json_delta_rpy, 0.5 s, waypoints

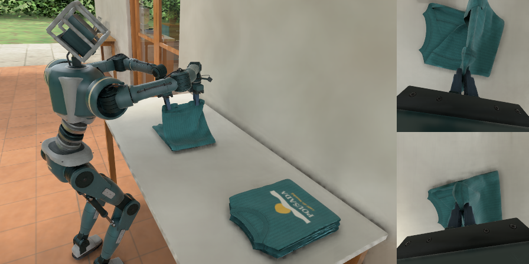R 594 -225 196, 9 -3 -100, -34 -94 0, 7. L 425 -172 196, 22 -9 -97, -34 -94 1, 7. Base. Camera -522 -1217 757, 68 58 -45, 67 -74 6

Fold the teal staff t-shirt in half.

{"right": {"position": {"x": 4.8, "y": 16.0, "z": -15.5}, "rotation": {"roll": -3.0, "pitch": -0.3, "yaw": -0.4}, "grip": 0.04}, "left": {"position": {"x": 5.0, "y": 15.4, "z": -15.3}, "grip": 0.04}, "base": {"forward": 0.2, "left": 0.5, "turn_left": 0.0}}
